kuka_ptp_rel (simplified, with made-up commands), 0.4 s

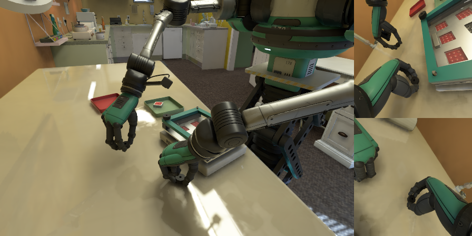R joints 94 22 -120 67 -101 29 -143, 637 -79 55, 0 0 -100, 93 38 0, 16, tips 15 31 124, 24 62 126, 6 63 125, -10 43 56, -22 42 51. L joints 76 32 -95 68 -73 41 136, 565 83 14, 0 1 -100, -39 92 1, 16, tips 14 -31 124, 23 -63 125, 6 -60 124, -10 -43 56, -22 -42 51. Torso joints 306. Base. Camera 781 372 380, -51 -72 -47, -82 58 1

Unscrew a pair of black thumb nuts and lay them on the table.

R: PTP_REL {A1 -5.32, A2 -3.62, A3 0.80, A4 -8.19, A5 2.29, A6 -2.51, A7 -4.59}
R: GRIP(1.5)
R: SET_thumb({thumb_x 0.3, thumb_y 0.8, thumb_z 0.0})
R: SET_index({index_x 0.0, index_y -0.6, index_z 0.1})
R: SET_middle({middle_x 0.2, middle_y -1.0, middle_z 0.0})
L: PTP_REL {A1 -0.09, A2 -0.06, A3 0.03, A4 -0.13, A5 0.04, A6 -0.02, A7 -0.11}
L: GRIP(0.5)
L: SET_thumb({thumb_x -0.5, thumb_y -3.0, thumb_z -1.0})
L: SET_index({index_x -0.4, index_y 2.0, index_z 0.1})
L: SET_middle({middle_x 0.2, middle_y 1.4, middle_z -0.2})
